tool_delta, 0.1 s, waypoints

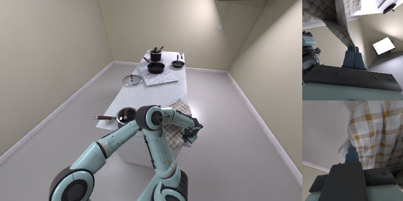R 251 709 323, 8 99 7, -61 0 80, 0. L 105 492 421, 70 33 64, -33 -64 70, 5. Camera 1623, 0 69 72, 100 0 0

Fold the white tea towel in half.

R501501503500500500500 L500514500500501497495
